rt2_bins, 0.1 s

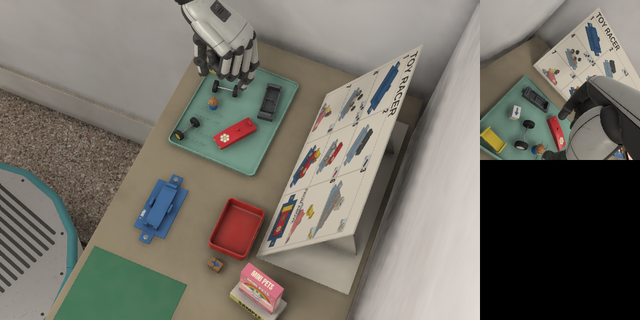R 593 -403 99, -24 -12 -96, 27 -96 5, 42, tips 21 23 176, 21 110 178, 9 62 106, -14 57 93, -30 55 84. Camera -96 -945 1328, 40 28 -88, 64 -77 5

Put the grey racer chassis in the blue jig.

0 134 129 119 132 129 136 176 128 128 128 128 128 128 128 128 128 128 128 128 128 128 128
